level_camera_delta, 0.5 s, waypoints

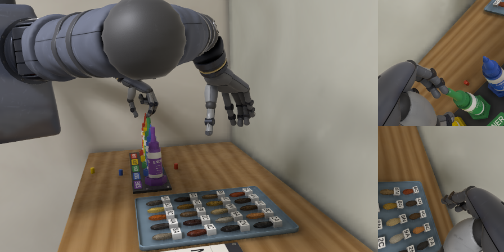R 68 158 856, 0 100 0, 57 0 82, 96, tips 15 -12 123, 21 106 124, 4 106 125, -13 107 122, -28 104 102. L -171 196 1357, 1 100 0, -100 1 7, 29, tips 15 -25 124, 24 -68 125, 6 -69 125, -10 -40 66, -21 -39 59. Base. Camera 395, -1 18 98, 100 5 0

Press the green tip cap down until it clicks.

R500500500t500500500 L498519500500500501502t500500500i501497501m500500501r500500500l500500500 B500500500
